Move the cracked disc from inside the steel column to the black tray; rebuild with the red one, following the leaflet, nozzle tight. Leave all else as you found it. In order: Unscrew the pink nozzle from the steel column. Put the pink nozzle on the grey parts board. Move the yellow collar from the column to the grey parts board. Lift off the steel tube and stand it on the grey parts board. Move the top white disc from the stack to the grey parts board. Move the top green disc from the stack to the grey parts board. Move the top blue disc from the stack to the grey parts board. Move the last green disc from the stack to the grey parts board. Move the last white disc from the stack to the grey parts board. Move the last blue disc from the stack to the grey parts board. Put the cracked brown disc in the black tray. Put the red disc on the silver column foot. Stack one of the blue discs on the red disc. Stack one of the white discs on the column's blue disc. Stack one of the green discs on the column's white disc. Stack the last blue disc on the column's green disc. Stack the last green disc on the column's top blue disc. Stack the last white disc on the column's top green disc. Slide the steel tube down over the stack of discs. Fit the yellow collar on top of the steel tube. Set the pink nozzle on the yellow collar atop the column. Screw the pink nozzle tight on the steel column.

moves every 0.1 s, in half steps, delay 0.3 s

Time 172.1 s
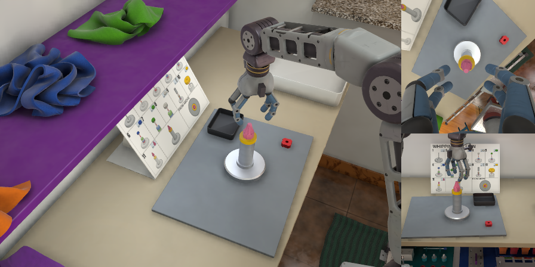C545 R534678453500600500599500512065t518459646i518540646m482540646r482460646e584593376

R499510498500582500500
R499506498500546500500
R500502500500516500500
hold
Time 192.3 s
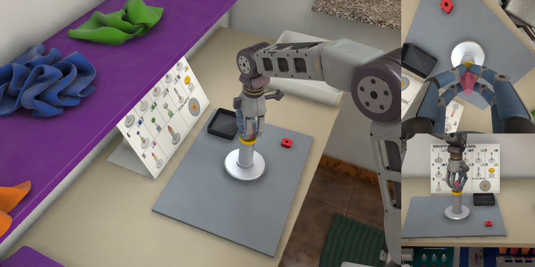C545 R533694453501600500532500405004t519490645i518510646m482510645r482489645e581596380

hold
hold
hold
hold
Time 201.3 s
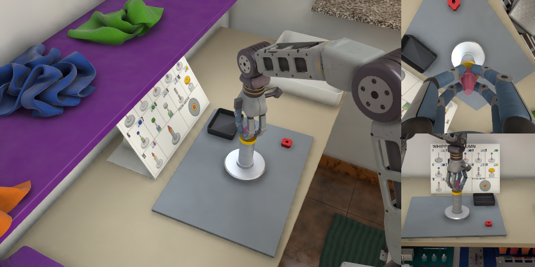C545 R533694453500600500536500407007t519489645i518513645m482511645r482487646e581596380

R500498500500508500500
R500498500500506500500i500501500r500499500
R500498500500506500500t500499500m500500499
R500500500500514500500t500497500i500503500m500502500r500497500
R500500500500550500500t500492500i500508500m500508500r500492500
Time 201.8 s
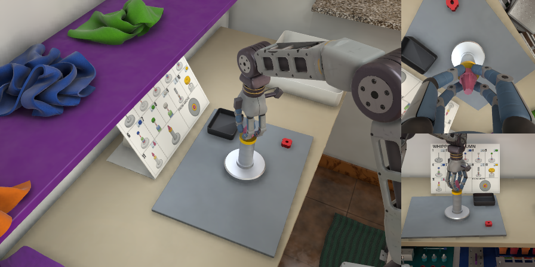C545 R533694453500600500533500406011t519487645i518514646m482513646r482486646e581596380

R502500499500590500500t500488501i500512500m500514501r500489500
R502500499500610500500t500487501i500513501m500514501r500488501
R503500497499612498500t500489501i500511501m500512501r500490501
R503500497499612498500r500493500
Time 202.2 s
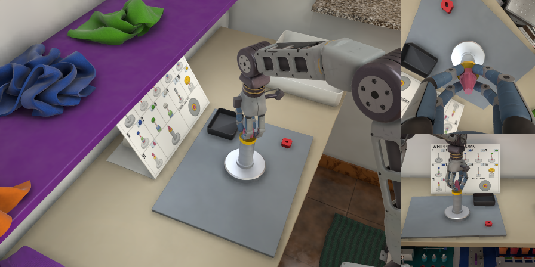C545 R533693453500600500517500401018t519484645i518517646m482516645r482482646e581596380

R502500496502614499500i500503500
R501500494502614499500
R499500493500612500500
R495500494499612498500
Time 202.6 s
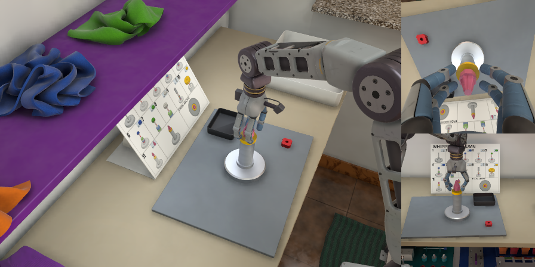C545 R534693452500600500440500420045t519469646i518531647m482531647r482470647e581596379

R493500495499614498500
R490502498500614500500
R490500498500614500500
R488500502500612500500
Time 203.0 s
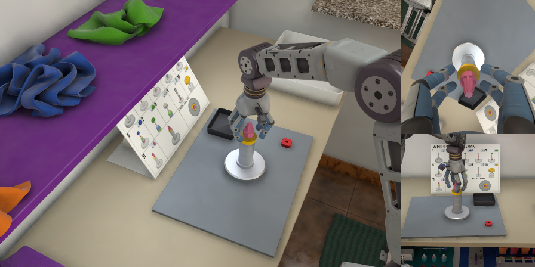C545 R534693451500600500401500490047t519469647i518532647m482532647r482468646e581595379

R490500503502612499500
R491500508502614499500
R492500509500614500500
R493500514500614500500
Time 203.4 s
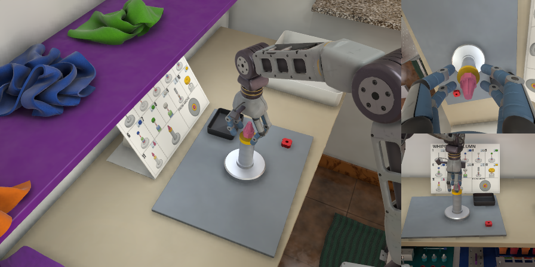C545 R531693451500600500425500567047t519469647i518532647m482532647r482468646e580595379

R496500514500614500500
R500500516499612498500
R504500517500612500500
R508500516502614499500
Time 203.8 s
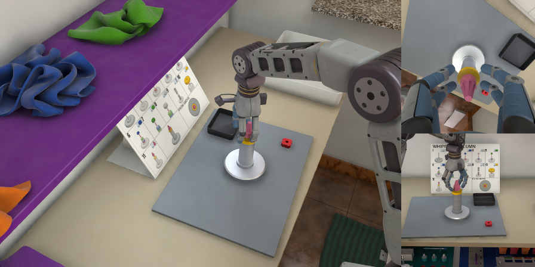C545 R530693453500600500499500600047t519469647i518532647m482532647r482468646e579597380

R512500511502614499500
R514500507500612497500
R517500504500606500500
R513500503500568500500
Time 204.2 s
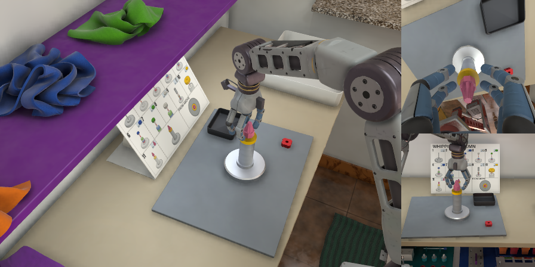C545 R530693456500600500573500568047t519469647i518532647m482532647r482468646e579598383

hold
hold
R499500498500500500500
hold
